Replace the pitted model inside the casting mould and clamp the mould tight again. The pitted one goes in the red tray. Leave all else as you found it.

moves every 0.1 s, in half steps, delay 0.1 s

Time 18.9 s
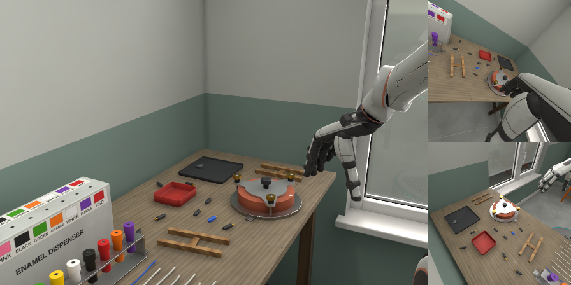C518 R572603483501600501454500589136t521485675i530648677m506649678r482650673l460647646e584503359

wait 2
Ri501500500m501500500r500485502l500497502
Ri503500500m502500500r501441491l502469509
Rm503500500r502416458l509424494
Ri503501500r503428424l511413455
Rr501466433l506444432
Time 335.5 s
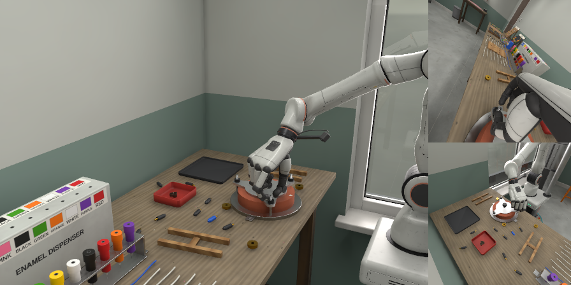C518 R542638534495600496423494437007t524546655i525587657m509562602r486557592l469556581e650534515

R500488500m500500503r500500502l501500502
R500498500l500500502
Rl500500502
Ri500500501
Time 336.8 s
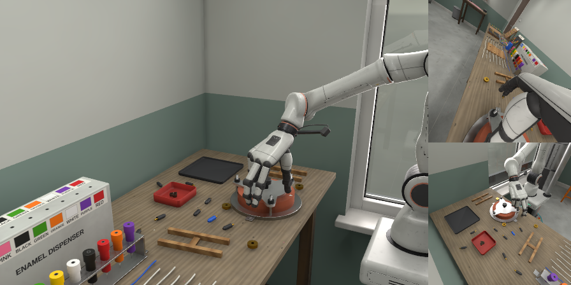C518 R542636534495600496423494437136t521484675i533647678m509647678r486557594l470555585e650534514

Rt500504501i500495500m500498499
R501488502t500509501i500489501m500491499
R500476500t500514501i500486500m500489499
R501468497t500513500i500487500m500487500
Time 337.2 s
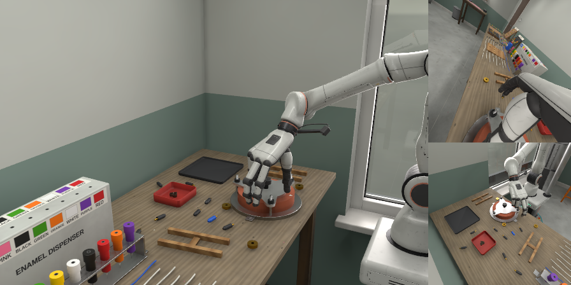C518 R542634534495600496423494437124t522494677i534637678m509641677r486557594l470555585e651534514

R500468496t500512500i500488500m500487501
R497472490502498499500t500512500i500487500m500487500
R494478482t500514500i500487500m500488500
R489484474t500513500i500488500m500488500
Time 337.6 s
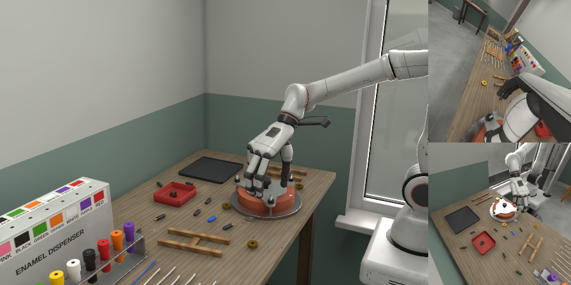C518 R541629532495600497423494436096t522507677i534623678m509626678r486557594l470555585e652534513

R486490469499498498500t500511500i500487500m500488500
R484500461501496497500t500510500i500488500m500488500
R481506456502496499500t500510500i500488500m500488500
R480510454500496500500t500509500i500489500m500488500
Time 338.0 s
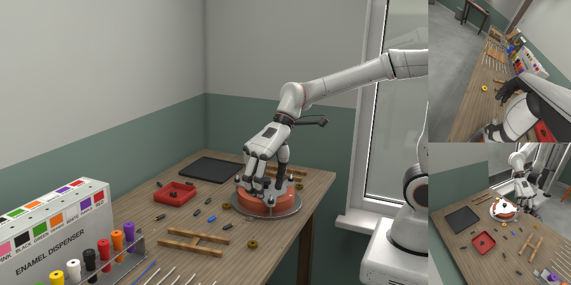C518 R537628523497600498424497435063t522523677i534605678m509610678r486557594l470555585e652534514

R482512453500496500500t500509500i500495500m500489500
R483516455500496500500t500509500i500496500m500495500
R483520455500496500500t500503500m500496500
R482522457t500503500
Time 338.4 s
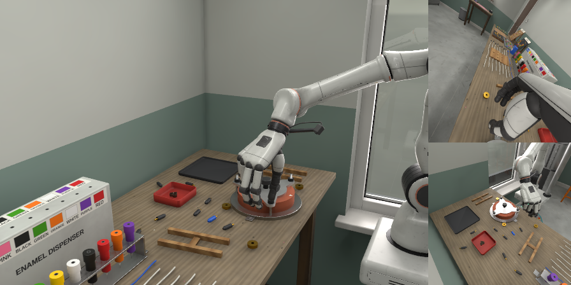C518 R533632513499600498427498432045t522533677i534598678m509600678r486557594l470555585e648534515

R483524459500498500500t500502500i500498500m500498500l500500499
R484526461502496499500t501511498i499494499m500494498r500500497l500501497
R485524462t500502500i500499500m500499500r499500500l500500499
R488524468t500499500i500502500m500501500r500500501l500500501
